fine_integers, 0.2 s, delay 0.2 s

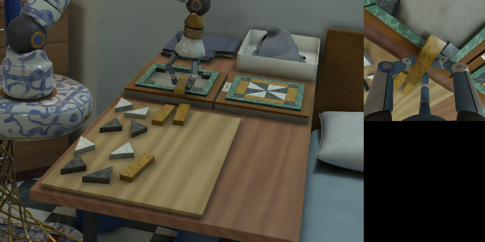R 470 228 74, -9 -1 -100, 99 11 -9, 37, tips 0 -29 147, 20 14 145, -21 14 145. Base. Camera 831 -1498 723, -19 90 -40, 97 24 7
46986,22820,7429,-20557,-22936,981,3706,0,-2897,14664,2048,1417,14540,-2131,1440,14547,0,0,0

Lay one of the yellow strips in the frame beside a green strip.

40109,32438,7401,-21359,-22015,1034,2230,0,-2151,14440,1675,930,14314,-1840,1044,14422,3,-8,-2
